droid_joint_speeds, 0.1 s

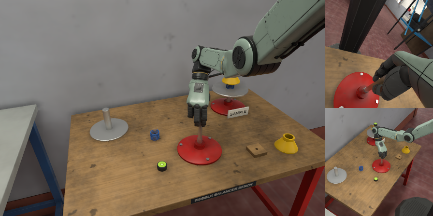R joints -5 36 44 19 -111 -148, 555 88 148, 0 0 -100, -91 42 0, 6, tips 19 41 148, 30 66 150, 7 66 149, -13 48 73. Torso joints 830. Base. Camera -183 350 669, 85 -13 -51, -17 -99 -4

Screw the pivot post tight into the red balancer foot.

[0.25, -0.40, 0.70, 0.58, 0.22, 1.29, 1.00, 0.000, 0.000, 0.000, 0.000, 0.000, 0.000, 0.000, 0.000, 0.000, 0.000, 0.010, -0.011, 0.000, 0.000, 0.000, 0.00]
